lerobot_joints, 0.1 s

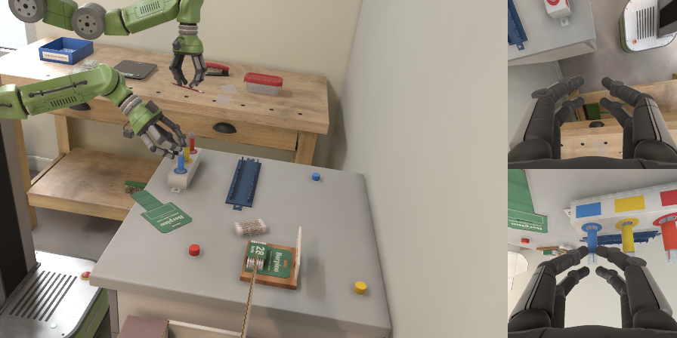R joints -29 -23 34 93 124 72 114, 551 -85 105, 80 -14 -58, 18 98 0, 8, tips 18 -12 146, 18 12 146, -18 12 146, -18 -12 147. L joints 12 -20 86 49 132 145 101, 496 245 176, 8 -14 -99, -97 22 -11, 25, tips 18 21 147, 18 -20 147, -18 -20 147, -18 20 147. Torso joints 841. Base. Camera 831 -1124 679, -5 87 -50, 99 13 11
{"right_j1.pos": -29.1, "right_j2.pos": -23.2, "right_j3.pos": 34.3, "right_j4.pos": 92.6, "right_j5.pos": 123.9, "right_j6.pos": 72.4, "right_j7.pos": 114.2, "right_grip.pos": 7, "right_thumb_x.pos": 18.5, "right_thumb_y.pos": -12.4, "right_thumb_z.pos": 146.4, "right_index_x.pos": 18.4, "right_index_y.pos": 11.9, "right_index_z.pos": 146.4, "right_middle_x.pos": -18.4, "right_middle_y.pos": 12.4, "right_middle_z.pos": 146.4, "right_ring_x.pos": -18.4, "right_ring_y.pos": -12.4, "right_ring_z.pos": 146.6, "left_j1.pos": 11.6, "left_j2.pos": -20.2, "left_j3.pos": 85.8, "left_j4.pos": 48.7, "left_j5.pos": 131.6, "left_j6.pos": 144.8, "left_j7.pos": 101.0, "left_grip.pos": 20, "left_thumb_x.pos": 18.4, "left_thumb_y.pos": 20.7, "left_thumb_z.pos": 146.6, "left_index_x.pos": 18.4, "left_index_y.pos": -20.3, "left_index_z.pos": 146.9, "left_middle_x.pos": -18.4, "left_middle_y.pos": -20.3, "left_middle_z.pos": 146.9, "left_ring_x.pos": -18.4, "left_ring_y.pos": 20.2, "left_ring_z.pos": 146.9, "t1.pos": 841.2, "forward.pos": 0.0, "left.pos": 0.0, "turn_left.pos": 0.0}

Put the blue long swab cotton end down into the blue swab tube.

{"right_j1.pos": -29.1, "right_j2.pos": -23.2, "right_j3.pos": 34.3, "right_j4.pos": 92.6, "right_j5.pos": 123.9, "right_j6.pos": 72.4, "right_j7.pos": 114.2, "right_grip.pos": 7, "right_thumb_x.pos": 18.5, "right_thumb_y.pos": -12.6, "right_thumb_z.pos": 146.4, "right_index_x.pos": 18.4, "right_index_y.pos": 11.7, "right_index_z.pos": 146.5, "right_middle_x.pos": -18.4, "right_middle_y.pos": 12.9, "right_middle_z.pos": 146.6, "right_ring_x.pos": -18.4, "right_ring_y.pos": -12.2, "right_ring_z.pos": 146.3, "left_j1.pos": 11.6, "left_j2.pos": -20.2, "left_j3.pos": 85.8, "left_j4.pos": 48.7, "left_j5.pos": 131.6, "left_j6.pos": 144.8, "left_j7.pos": 101.0, "left_grip.pos": 20, "left_thumb_x.pos": 18.4, "left_thumb_y.pos": 20.6, "left_thumb_z.pos": 146.7, "left_index_x.pos": 18.4, "left_index_y.pos": -20.7, "left_index_z.pos": 147.0, "left_middle_x.pos": -18.4, "left_middle_y.pos": -20.7, "left_middle_z.pos": 147.0, "left_ring_x.pos": -18.4, "left_ring_y.pos": 20.6, "left_ring_z.pos": 147.0, "t1.pos": 841.2, "forward.pos": 0.0, "left.pos": 0.0, "turn_left.pos": 0.0}
